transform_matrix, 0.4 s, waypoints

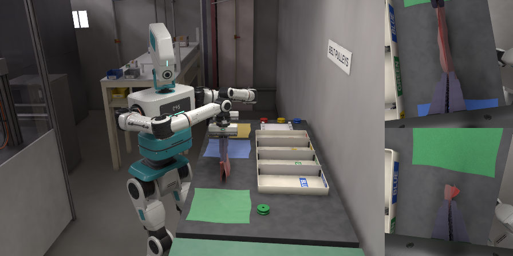R 445 13 116, 5 -6 -100, -80 -60 0, 3. L 340 150 119, 18 -24 -95, -80 -60 0, 3. Base. Camera 1429 -1098 844, -68 64 -36, 70 72 -5
right matrix: 0.602 -0.797 0.047 0.445 -0.795 -0.604 -0.062 0.013 0.077 0.000 -0.997 0.116; gripper: 0.003
left matrix: 0.576 -0.797 0.182 0.340 -0.759 -0.605 -0.243 0.150 0.304 0.001 -0.953 0.119; gripper: 0.003
base: 0.000 0.000 0.000

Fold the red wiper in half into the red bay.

right matrix: 0.601 -0.797 0.059 0.448 -0.793 -0.604 -0.076 0.015 0.097 -0.001 -0.995 0.182; gripper: 0.006
left matrix: 0.570 -0.796 0.203 0.344 -0.750 -0.605 -0.269 0.152 0.337 0.001 -0.942 0.183; gripper: 0.000
